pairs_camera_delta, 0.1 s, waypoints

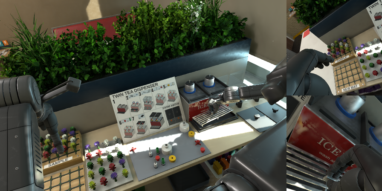R 419 94 1148, 11 78 61, -30 -56 77, 1, tips 13 36 124, 23 50 125, 6 54 125, -10 43 56, -22 42 51. L -240 110 527, 13 81 57, 51 44 -74, 96, tips 15 12 123, 21 -106 124, 4 -106 125, -13 -107 122, -28 -104 102. Base. Camera 1670, -13 -82 -56

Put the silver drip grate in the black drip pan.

R: position x=+14 y=+1 z=+12 rotation rx=-0.2 ry=-1.8 rz=-1.6 grip=-1 thumb thumb_x=+3 thumb_y=+14 thumb_z=-4 index index_x=-2 index_y=-8 index_z=-3 middle middle_x=-1 middle_y=-6 middle_z=-4 ring ring_x=+0 ring_y=+0 ring_z=+0 little little_x=+0 little_y=+0 little_z=+0 | L: position x=+0 y=+0 z=+0 | base forward=+0 left=+0 turn_left=+0.0
